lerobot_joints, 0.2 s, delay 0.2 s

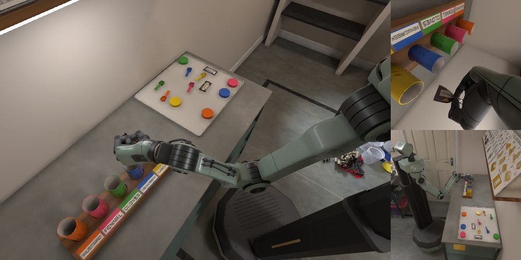R joints -80 25 112 -31 -74 -66, 345 608 213, 94 15 -31, -21 96 -18, 0, tips 23 41 129, 25 62 130, 8 54 76, -13 52 67. Torso joints 534. Base. Camera -76 526 822, 52 -20 -83, -31 -95 4
{"j1.pos": -80.1, "j2.pos": 25.3, "j3.pos": 112.3, "j4.pos": -31.2, "j5.pos": -74.1, "j6.pos": -65.6, "grip.pos": 0, "thumb_x.pos": 22.6, "thumb_y.pos": 41.3, "thumb_z.pos": 128.9, "index_x.pos": 25.3, "index_y.pos": 61.8, "index_z.pos": 130.1, "middle_x.pos": 8.4, "middle_y.pos": 53.8, "middle_z.pos": 75.9, "ring_x.pos": -13.4, "ring_y.pos": 52.2, "ring_z.pos": 66.9, "t1.pos": 533.9, "forward.pos": 0.0, "left.pos": 0.0, "turn_left.pos": 0.0}

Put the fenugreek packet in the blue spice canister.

{"j1.pos": -83.8, "j2.pos": 22.7, "j3.pos": 111.5, "j4.pos": -30.4, "j5.pos": -65.3, "j6.pos": -70.6, "grip.pos": 0, "thumb_x.pos": 22.5, "thumb_y.pos": 48.1, "thumb_z.pos": 125.7, "index_x.pos": 26.3, "index_y.pos": 55.9, "index_z.pos": 126.9, "middle_x.pos": 8.4, "middle_y.pos": 53.6, "middle_z.pos": 76.5, "ring_x.pos": -13.4, "ring_y.pos": 51.6, "ring_z.pos": 67.2, "t1.pos": 534.0, "forward.pos": 0.0, "left.pos": 0.0, "turn_left.pos": 0.0}
